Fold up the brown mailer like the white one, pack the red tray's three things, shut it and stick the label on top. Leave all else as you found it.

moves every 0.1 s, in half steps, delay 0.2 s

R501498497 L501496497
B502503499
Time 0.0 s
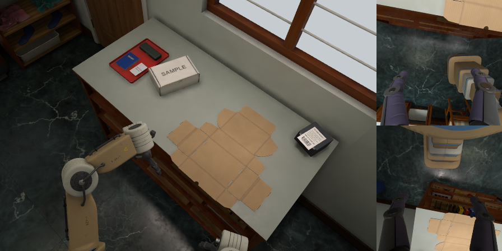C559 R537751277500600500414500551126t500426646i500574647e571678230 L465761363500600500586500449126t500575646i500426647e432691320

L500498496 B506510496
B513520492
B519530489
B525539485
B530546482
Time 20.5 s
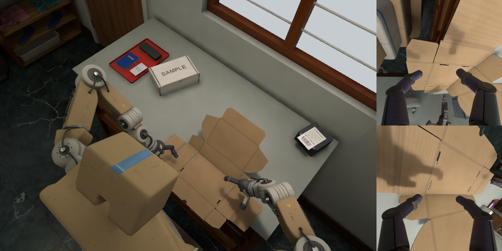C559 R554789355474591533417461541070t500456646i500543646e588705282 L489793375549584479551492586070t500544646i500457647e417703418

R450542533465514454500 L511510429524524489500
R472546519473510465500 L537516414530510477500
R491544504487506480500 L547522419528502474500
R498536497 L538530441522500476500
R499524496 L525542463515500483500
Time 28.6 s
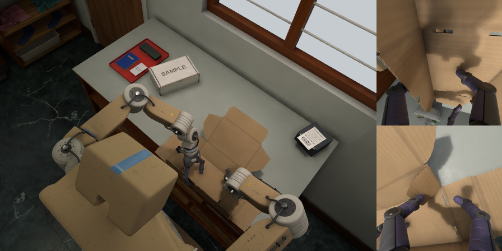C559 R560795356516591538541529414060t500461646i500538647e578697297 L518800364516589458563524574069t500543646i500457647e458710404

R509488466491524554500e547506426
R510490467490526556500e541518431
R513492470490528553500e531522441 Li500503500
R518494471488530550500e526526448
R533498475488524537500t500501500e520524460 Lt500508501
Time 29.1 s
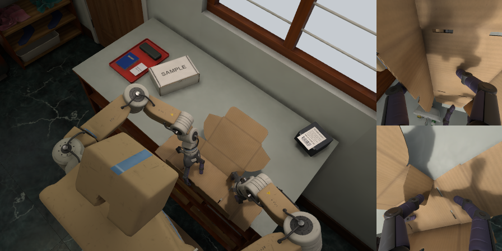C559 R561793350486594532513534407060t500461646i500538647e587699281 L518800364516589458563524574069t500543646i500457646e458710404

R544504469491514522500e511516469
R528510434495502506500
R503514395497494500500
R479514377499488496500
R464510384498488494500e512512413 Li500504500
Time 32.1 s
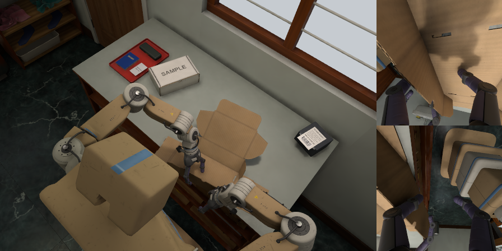C559 R531795337470593519442498419061t500461646i500538647e586706286 L519800365518589459563522575070t500544646i500457646e458710404

R570506469520474493500
R563504457517464489500
R552502453516458488500t500497500
R531500464510470493500 Lt500495500
R509500483503488498500 Lt500497500
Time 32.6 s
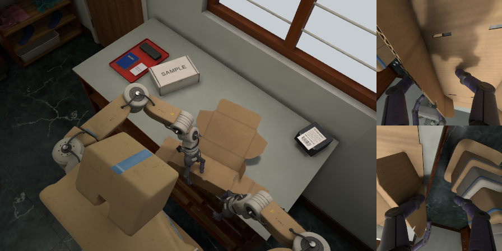C559 R547797330471592526465515408059t500462646i500538647e592706269 L519800365517589458563523574066t500540646i500457646e458710404

R499498496
R497498500 Lt500498500
Rt500500499 Lt500499500
Lt500499501
Rt500501500 Lt500500501
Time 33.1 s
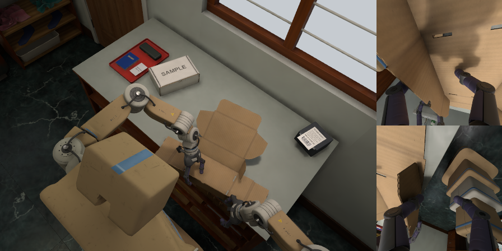C559 R549797327471592526474519405061t500460646i500538647e593706266 L519800365517589458563523574067t500540646i500457646e458710404

R500498500
Lt500500501
hold
Lt500501501
hold
R502496493500486497500 L492510493495494506500t500502501
R509488486504460495500 L495508494492484509500
R511472484502450493500 L500508493491478512500t500502501
R502450493499460496500 L501508494490476513500
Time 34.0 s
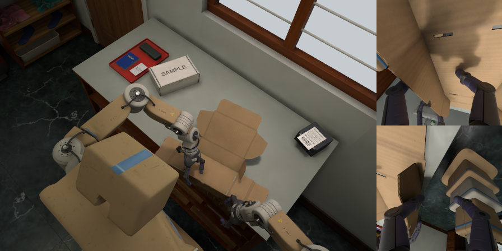C559 R550797326470592525481519404060t500461646i500538647e593704266 L519800365517589458560524576068t500542646i500457646e458711404

R492440509494476499500 L501506494490474513500t500504500
R485444524491492502500 L501506494488472511500
R490462546491500502500 L501506494488472511500
R498480570496502501500e475484569 L502506496488472511500t500505501
R501508567 L502504496490472513500
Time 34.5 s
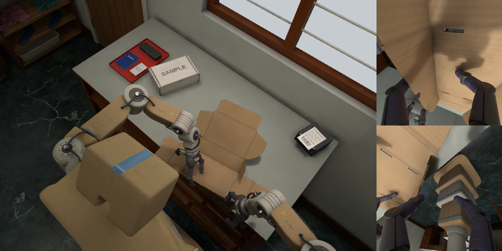C559 R550785328466593514505517402060t500461646i500538647e590696272 L521799364521588456540533585069t500541646i500456646e457713404

R499540541 L502504496491472512500t500505501i500501501
R495562514 L502504493490474510500t500506501
R496572501 L504504495490472510500
R495564496 L501504494490478510500t500506501i500502500
R493552490
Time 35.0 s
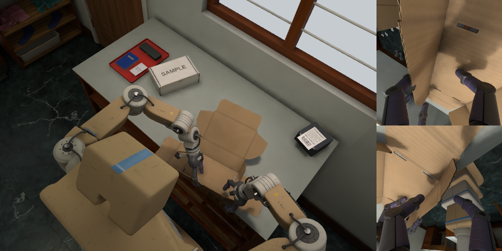C559 R550793339466593513504515401060t500461646i500538647e587702283 L524798363524587456517540590070t500543646i500456647e456716405

R491534484 L495508496495496504500t500505500
R489514483 L493508498i500503500
R489502486 L492506496
R491498492500502500500 L490506497497500502500
R487498492500506500500 L488506497497504502500i500503499
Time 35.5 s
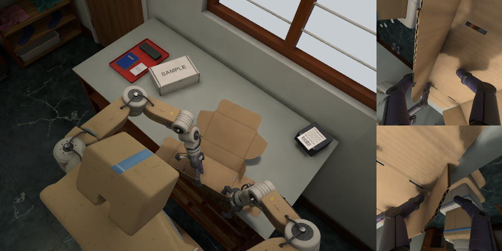C559 R548803336466593514504516401060t500461646i500538647e587708283 L525798363525586456510543590071t500544646i500456647e456716405

R480498490500510500500t500501500 L485506497497508502500
R475496487500510500500 L484506495498510501500t500503500
R473498485500512500500 L484506495498512501500
R472498483499514498500 L484506495497514502500t500503501
R471498485499514498500 L485506497497514502500
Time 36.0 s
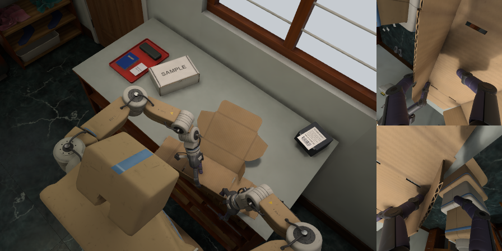C559 R544803334467593516497516401060t500461646i500538647e588709281 L523798362522587455516542589071t500544646i500457646e457715404

R472498486500514500500t500502500 L484506495497514502500
R473498488501512502500 L484506495497512500500
R480498490500510500500 L486506495497510500500
R482498493500506500500t500502500 L489506498497508502500
R488498494500504500500 Li500504500
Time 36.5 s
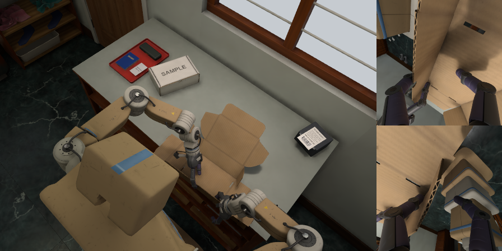C559 R538803330469593520485516402060t500461646i500538647e589710280 L520798362517586453526543587070t500543646i500456646e457714404

Rt500502500 L493506498
R500492503e498488507 L493508498t500505500
R504484509t500503500e498482507 L493510498
R510458510500500503500 L493514498t500505500
R509424506499500506500t500500499 L493516498
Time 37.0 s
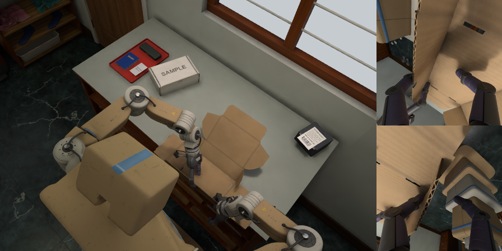C559 R537803330470593521482516403060t500461646i500538647e588709280 L519798362515586452528543586069t500542646i500457646e458714404

R508412497502498509500t500499500 L493516498t500506501
R507424490503498508500 Lt500507501
R509452463503496508500t500499500 L492514496497500502500t500508502i500504501
R511476426505492506500
R515504411510488497500 Lt500509501
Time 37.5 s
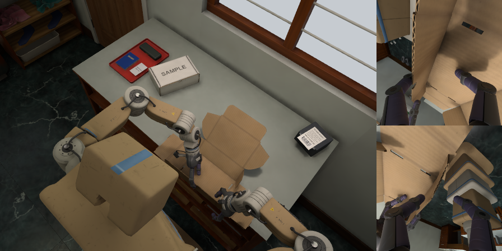C559 R539786330465591522482517403059t500462646i500538647e591699270 L520798362516587453528542586067t500540645i500457646e458714403

R521526426519484483500 Lt500510501i500505500
R525548453525482471500e507532440 Lt500510501
R525562473529484465500e503546455 Lt500510501
R523566490529490465500e499558466 Lt500511501
R524566502527494467500e499564468
